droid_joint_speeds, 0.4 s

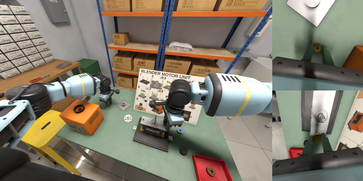R joints 124 26 -105 108 95 -77 -25, 448 -83 931, 0 0 -100, 97 26 0, 24. L joints 105 37 -98 66 89 -75 -69, 607 312 817, -1 0 -100, -99 15 1, 26. Torso joints 426. Base. Head 12 40. Camera 187 17 1345, 75 15 -64, 20 -98 0

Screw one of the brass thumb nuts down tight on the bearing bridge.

[0.03, -0.03, -0.05, -0.02, 0.03, 0.03, 2.06, 0.87, 0.00, 0.00, 0.00, -0.01, 0.00, 0.00, 0.00, 1.00, 0.001, 0.000, 0.000, 0.000, 0.00, 0.00]
